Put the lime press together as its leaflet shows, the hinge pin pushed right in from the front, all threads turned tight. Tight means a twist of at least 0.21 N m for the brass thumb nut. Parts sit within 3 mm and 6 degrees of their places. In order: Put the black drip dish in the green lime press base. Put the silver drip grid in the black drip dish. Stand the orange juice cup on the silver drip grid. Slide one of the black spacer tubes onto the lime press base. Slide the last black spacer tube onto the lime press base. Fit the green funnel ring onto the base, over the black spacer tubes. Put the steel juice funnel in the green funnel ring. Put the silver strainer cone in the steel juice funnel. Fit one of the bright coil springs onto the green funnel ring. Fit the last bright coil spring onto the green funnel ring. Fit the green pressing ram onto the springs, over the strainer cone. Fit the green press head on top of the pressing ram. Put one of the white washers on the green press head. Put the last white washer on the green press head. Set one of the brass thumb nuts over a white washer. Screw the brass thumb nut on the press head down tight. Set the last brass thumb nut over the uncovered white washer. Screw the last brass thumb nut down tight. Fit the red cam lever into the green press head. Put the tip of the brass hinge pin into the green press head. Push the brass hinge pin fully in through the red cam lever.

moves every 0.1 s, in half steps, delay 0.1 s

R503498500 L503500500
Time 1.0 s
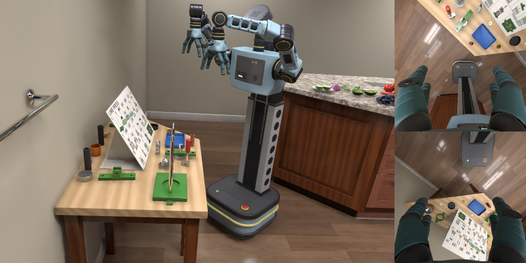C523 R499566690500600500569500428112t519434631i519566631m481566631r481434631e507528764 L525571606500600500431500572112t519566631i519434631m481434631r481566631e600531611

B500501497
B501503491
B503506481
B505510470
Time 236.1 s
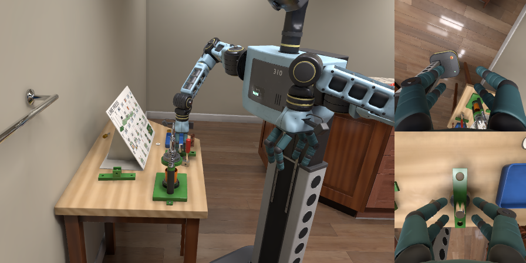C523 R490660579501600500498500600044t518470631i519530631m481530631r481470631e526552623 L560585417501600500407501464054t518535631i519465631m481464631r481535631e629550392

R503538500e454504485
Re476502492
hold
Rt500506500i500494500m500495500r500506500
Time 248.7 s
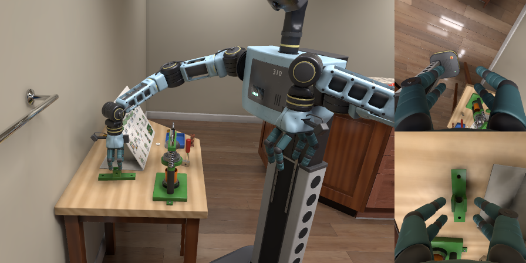C523 R427656527500600500487500599049t519467631i519532631m481533631r481467631e479573575 L560585417501600500407501464054t518535631i519465631m481464631r481535631e630550392

hold
hold
R504518499
R506536497
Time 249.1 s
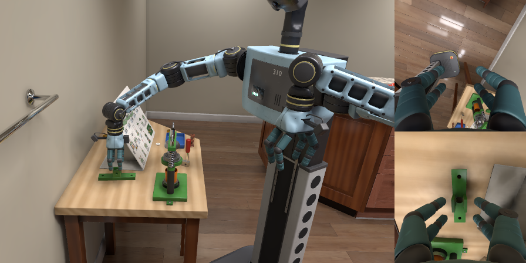C523 R427656527500600500487500599049t519467631i519532631m481533631r481467631e479573575 L560585417501600500407501464054t518535631i519465631m481464631r481535631e630550392

R506556497
R504564499
R503560500
R503550500
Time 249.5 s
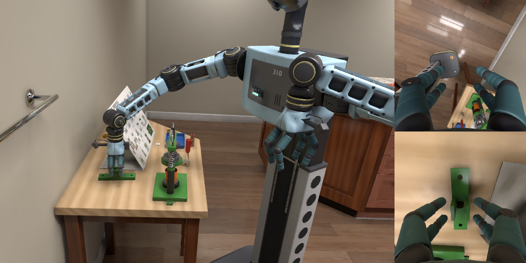C523 R427665526501600500487500599049t519467631i519532631m481533631r481467631e479576572 L560585417501600500407501464054t518535631i519465631m481464631r481535631e630550392

R501532501
hold
hold
Rt500506500i500494500m500494500r500506500
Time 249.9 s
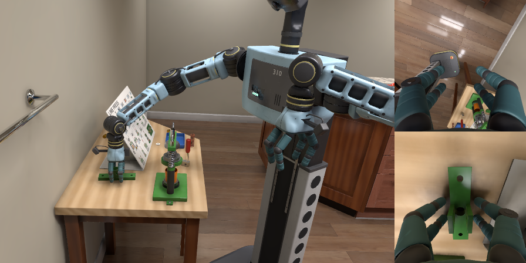C523 R427670526500600500487500599049t519467631i519532631m481533631r481467631e480579569 L560585417501600500407501464054t518535631i519465631m481464631r481535631e630550392

Rt500512500i500488500m500488500r500512500
Rt500512500i500488500m500488500r500512500
Rt500503499i500495499m500494499r500506499
Rt500512496i500482494m500481494r500519494
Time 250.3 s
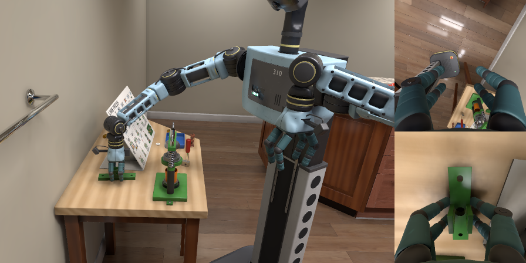C523 R427670526500600500487500599031t519477631i519524631m481524632r481476632e480579569 L560585417501600500407501464054t518535631i519465631m481464631r481535631e630550392

Rt500523490i500466483m500466483r500533483
Rt500529486i500458475m500458475r500541475
Ri500459476
Rr500540476
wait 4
R503496500
hold
hold
hold
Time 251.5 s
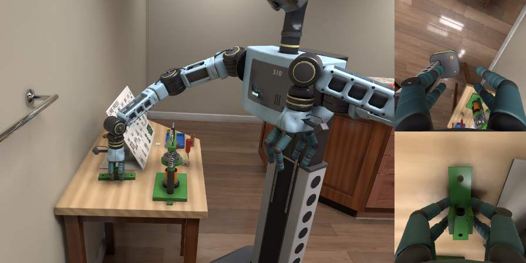C523 R427670526500600500487500599027t519479630i519522630m481522631r481479630e480579569 L560585417501600500407501464054t518535631i519465631m481464631r481535631e630550392

R501480501
R501460501
R501426501
R501400501
R504376502
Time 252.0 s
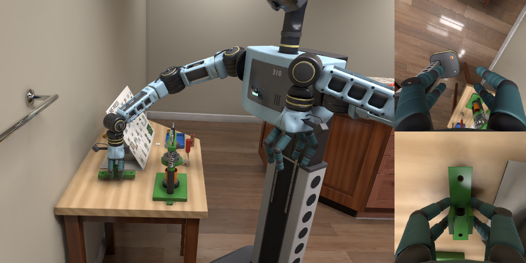C523 R427666526500600500487500599027t519479630i519522630m481522631r481479630e480577572 L560585417501600500407501464054t518535631i519465631m481464631r481535631e630550392

R504366502t500526487i500459475
R503362503
R501362501
R501360501
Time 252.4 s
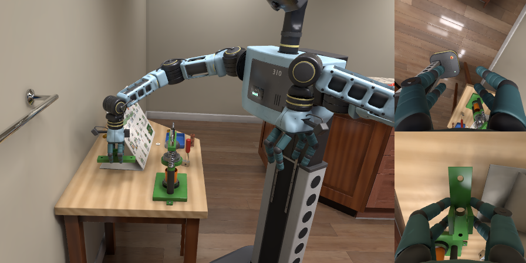C523 R428647527500600500487500599027t519479630i519522630m481522631r481479630e479569579 L560585417501600500407501464054t518535631i519465631m481464631r481535631e630550392

R503362500500498500500
R510370499500484500500
R521380497500468500500
R541390492501450499500
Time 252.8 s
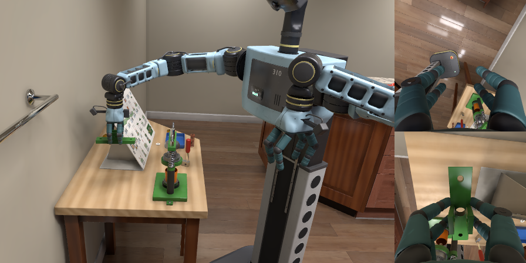C523 R428627527499600499486500599027t519479629i519522630m481522631r481479630e480562583 L560585417501600500407501464054t518535631i519465631m481464631r481535631e630550392

R561400484501436499500
R580408481501428499500
R593416477500422500500
R604424474500420500500
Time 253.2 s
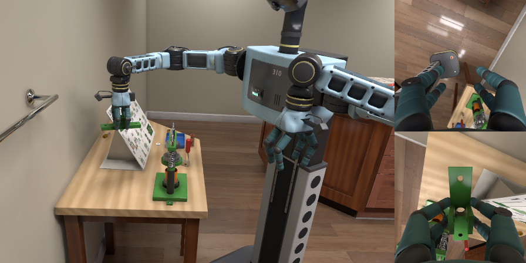C523 R435611525499600500457500590027t519479629i519522630m481522631r481479630e481558587 L560585417501600500407501464054t518535631i519465631m481464631r481535631e630550392

R609430473501420499500e506476516
R612436470501418499500t499526488
R613440472501418499500
R614446471500420497500
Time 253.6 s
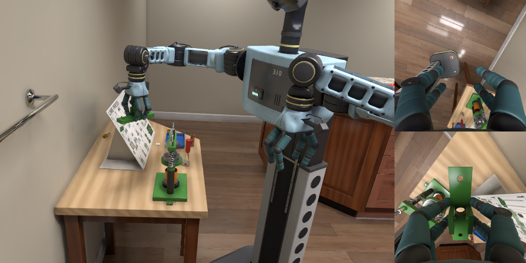C523 R451600520498600500424499565027t519479629i519522630m481522631r481479630e482554590 L560585417501600500407501464054t518535631i519465631m481464631r481535631e630550392

R613454472500422497500
R604468474501430499500
R593486477501438499500
R573510482501444499500
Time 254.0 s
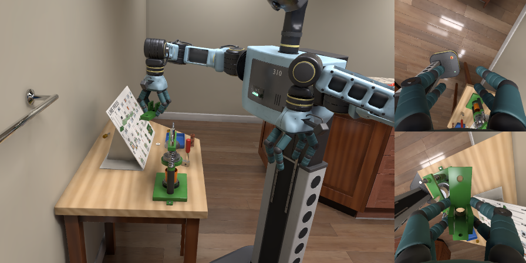C523 R468593516499600500404499528027t518479630i519522630m481522631r481479630e482553590 L560585417501600500407501464054t518535631i519465631m481464631r481535631e630550392

R557530485500450497500
R536546492500464497500
R521552497
R508540500
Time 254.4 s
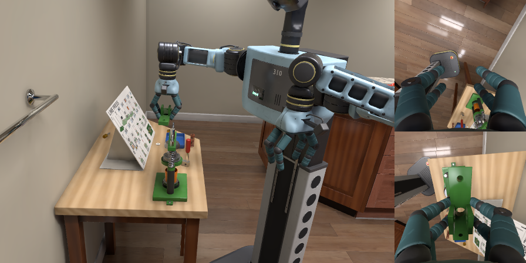C523 R478597513499600500400499501027t518479630i519522630m481522631r481479630e481554589 L560585416501600500407501464054t518535631i519465631m481464631r481535631e630550392

hold
R504506502499498501500
hold
hold
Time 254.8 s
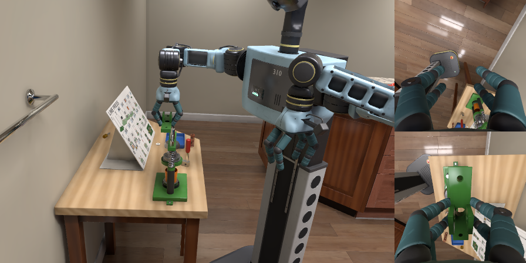C523 R478602513500600500400500497027t518479630i519522630m481522631r481479630e482556589 L560585417501600500407501464054t518535631i519465631m481464631r481535631e630550392

R501496501
hold
hold
hold
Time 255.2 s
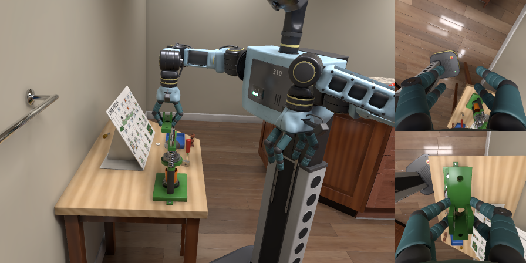C523 R478602513499600499400499497027t518479630i519522630m481522631r481479630e482556589 L560585417501600500407501464054t518535631i519465631m481464631r481535631e630550392

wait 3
R507496502
R511496500
R516498499t500525489m500459475r500539477
R518498499
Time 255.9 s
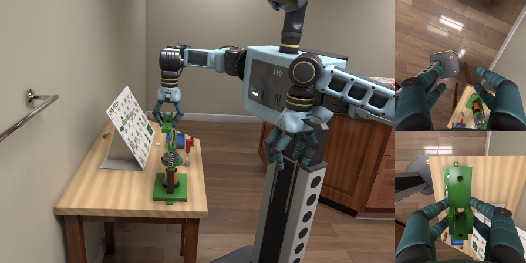C523 R479602513499600499400499497027t518479630i519522630m481522631r481479630e482556589 L560585417501600500407501464054t518535631i519465631m481464631r481535631e630550392

R518498499
R518498499
R518498499
R517498501
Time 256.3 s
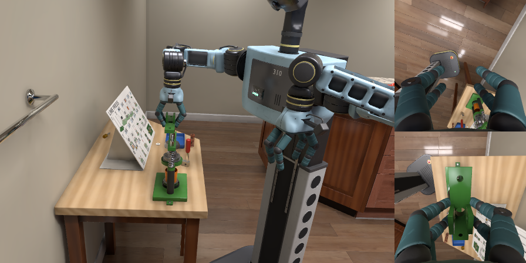C523 R482603513499600499400499497027t518479630i519522630m481522631r481479630e482556589 L560585417501600500407501464054t518535631i519465631m481464631r481535631e630550392

R514498501
hold
R506500500
R503504500
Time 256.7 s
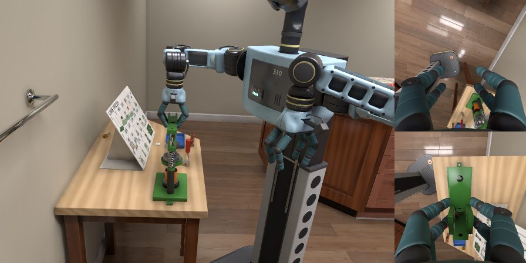C523 R483603512499600499400499497027t518479630i519522630m481522631r481479630e481556589 L560585417501600500407501464054t518535631i519465631m481464631r481535631e630550392

R501508501501500501500
R501510501
R501510501
R504512502
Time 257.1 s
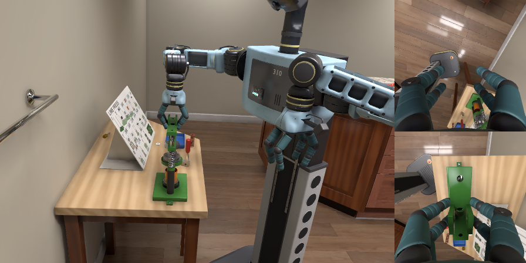C523 R483605512499600500400499497027t518479630i519522630m481522631r481479630e481556589 L560585417501600500407501464054t518535631i519465631m481464631r481535631e630550392

R504512502
R503516503
R501496501
hold
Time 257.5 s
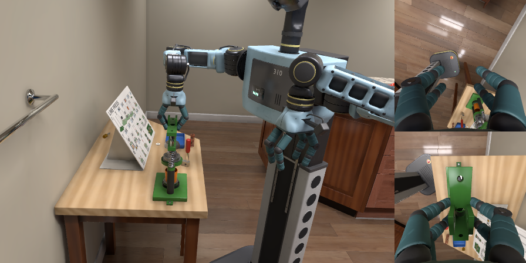C523 R483605512498600500400498497027t518479629i519522630m481522631r481479630e481557589 L560585417501600500407501464054t518535631i519465631m481464631r481535631e630550392

Rt500526487i500459476r500539476
hold
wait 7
R504496502
R506492503499500501500
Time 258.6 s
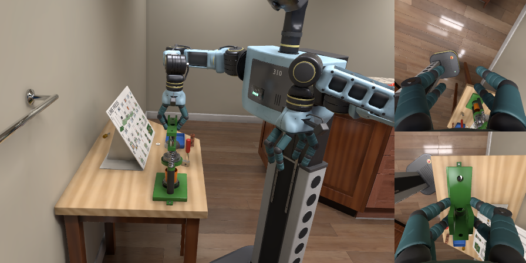C523 R483605512499600500400499497027t518479629i519522630m481522631r481479630e481557588 L560585416501600500407501464054t518535631i519465631m481464631r481535631e630550392

R507490505
R507490505
R506492503500500503500
R504498502
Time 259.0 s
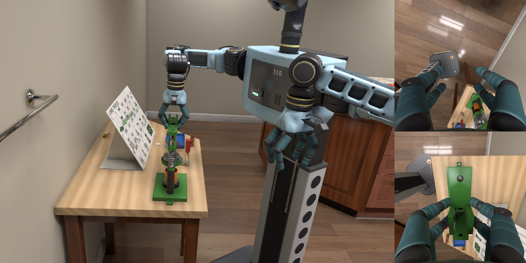C523 R484604513498600500400498497027t518479629i519522630m481522631r481479630e482556589 L560585417501600500407501464054t518535631i519465631m481464631r481535631e630550392

R503504500
R503508500
R501510501
R503510503
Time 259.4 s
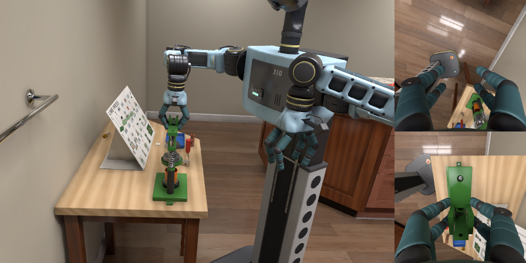C523 R484605513497600500400497497027t518479629i519522630m481522631r481479630e482557589 L560585416501600500407501464054t518535631i519465631m481464631r481535631e630550392

R503510503
R503508503
R501508501
R501510501
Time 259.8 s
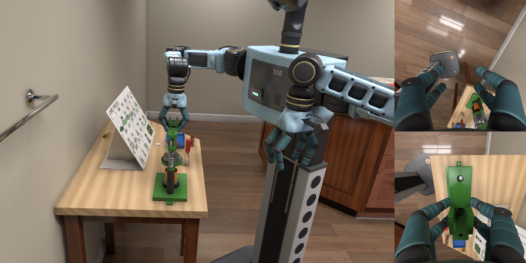C523 R484607513497600500400497497027t518479629i519522630m481522631r481479630e482557589 L560585417501600500407501464054t518535631i519465631m481464631r481535631e630550392

R503510500
R503510500
R503510500
R501510501
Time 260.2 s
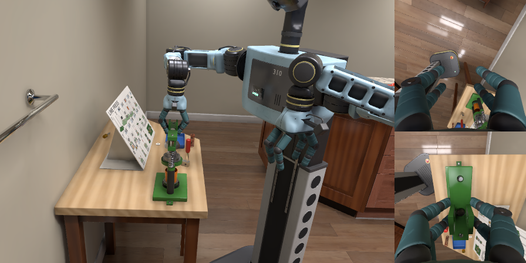C523 R484610513497600500400497497027t518479629i519522630m481522631r481479630e482558589 L560585417501600500407501464054t518535631i519465631m481464631r481535631e630550392

R501508501
hold
hold
hold
R503502503t500522491i500465483m500465482r500534483
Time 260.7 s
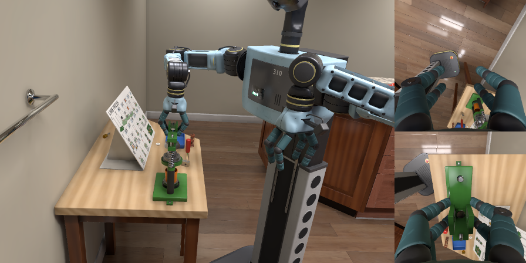C523 R484611513497600500400497497027t519479629i519522630m481522631r481479630e482559589 L560585416501600500407501464054t518535631i519465631m481464631r481535631e630550392

Rt500512498i500476491m500476491r500523491
Rt500490505i500500503m500500503r500499503
Rt500467504i500525504m500525504r500474504
Rt500463502i500543500m500542500r500457500
Rt500469497m500538497r500461498
Rt500483496
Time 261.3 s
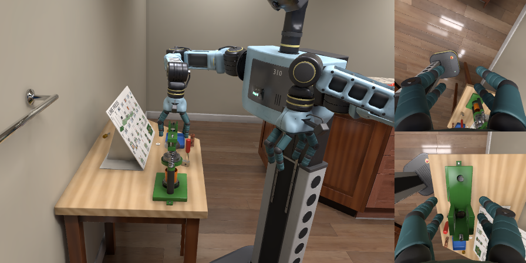C523 R484611513497600500400497497089t519446634i519551635m481550635r481450634e482559589 L560585417501600500407501464054t518535631i519465631m481464631r481535631e630550392

Rm500510497
hold
R501492501500506497500t500508500i500493500m500492500r500507500
R501470504502528496500t500512500i500489500m500488500r500511500
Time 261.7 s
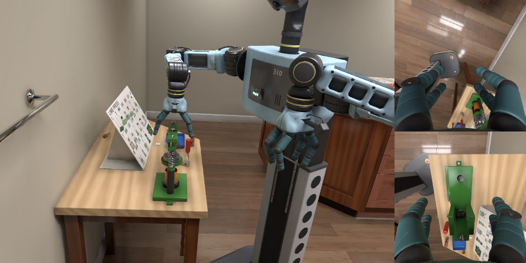C523 R484611513497600500400497497112t519435631i519565631m481565631r481435631e482559589 L560585416501600500407501464054t518535631i519465631m481464631r481535631e630550392

R500444506502552493500t500511500i500489500m500489500r500511500
R498424513505570493500t500511499i500490499m500490499r500510499
R495416518506580495500t500511498i500490499m500489499r500510499
R492418532507582496500t500512492i500490497m500489494r500510497
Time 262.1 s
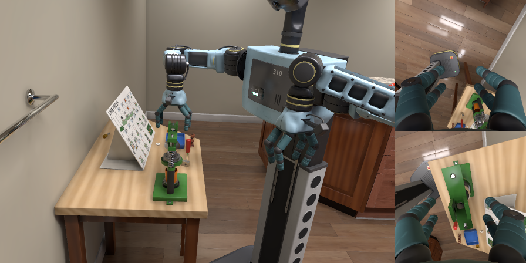C523 R484603514501600501403500523085t519451631i519551632m481551631r481449631e482557589 L560585416501600500407501464054t518535631i519465631m481464631r481535631e630550392

R488426543507584496500t500515485i500489490m500487488r500511490
R483440559507584496500t500515484i500485484m500483483r500515484
R479458571507584496500t500512487i500485484m500486485r500515484
R475480583506584495500t500509492i500488487m500490489r500512487
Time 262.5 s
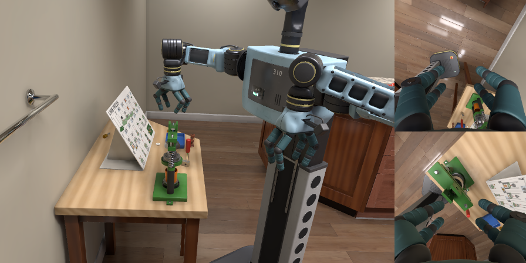C523 R482592520504600503422501563050t519470615i519535620m481533618r481465620e483553592 L560585416501600500407501464054t518535631i519465631m481464631r481535631e630550392

R474498587506584495500t500508496i500491491m500492493r500509491
R475512588506586495500t500503498i500492495m500493496r500508495
R475522585506586495500t500503499i500498498m500498498r500502498
R477530584503584494500i500497499m500498499r500503499
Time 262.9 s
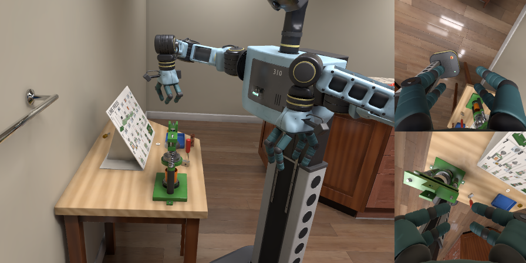C523 R478592534509600503459501591030t519478609i519524610m481523609r481476610e491552603 L560585417501600500407501464054t518535631i519465631m481464631r481535631e630550392

R475536583503584494500i500497499m500498499r500502499
R477540581502584493500i500498500m500499500
R477544581502584493500m500499500
R478546580500584494500r500501500e565492541
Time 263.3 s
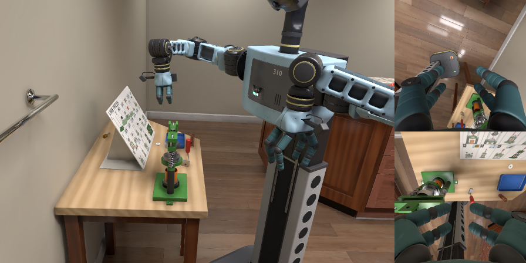C523 R474597546513599499503501600026t519479609i519521609m481521609r481478609e502550612 L560585417501600500407501464054t518535631i519465631m481464631r481535631e630550392

R480548578500584494500
R480550576499584496500
R480552576499584496500
R480552576499584496500
